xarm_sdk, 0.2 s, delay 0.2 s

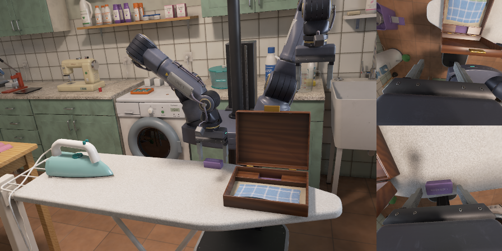R 337 -21 917, 0 0 -100, -7 -100 0, 88. L 313 321 1191, 0 0 -100, 1 -100 0, 76. Base. Camera 1332 303 1436, -87 -36 -34, -35 93 -10
right.set_servo_cartesian([336.7, -21.0, 917.2, 179.8, 0.2, -3.9])
right.set_gripper_position(684)
left.set_servo_cartesian([313.3, 321.1, 1191.2, -179.7, 0.0, 0.4])
left.set_gripper_position(586)
base.move(0.0, 0.0, 0.0)

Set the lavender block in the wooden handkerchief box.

right.set_servo_cartesian([336.3, -21.3, 909.8, 180.2, -0.2, -3.9])
right.set_gripper_position(529)
left.set_servo_cartesian([313.0, 321.0, 1191.3, -179.7, 0.0, 0.4])
base.move(0.1, 0.0, 0.0)
